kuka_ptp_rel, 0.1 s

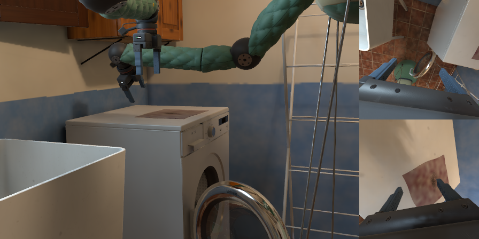R joints 41 14 -22 61 -12 -102 13, 944 -404 961, 0 -60 -80, -13 -79 60, 88. L joints 62 19 -79 97 -116 94 -105, 713 -93 1062, 0 0 -100, 0 -100 0, 110. Torso joints 945. Camera 81 1062 1091, 41 -90 -15, -91 -41 -3

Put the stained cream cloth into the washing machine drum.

R: PTP_REL {A1 -1.76, A2 0.88, A3 2.90, A4 1.71, A5 3.06, A6 0.63, A7 -0.69}
L: PTP_REL {A1 0.00, A2 -0.02, A3 -0.01, A4 -0.05, A5 0.01, A6 -0.02, A7 -0.04}
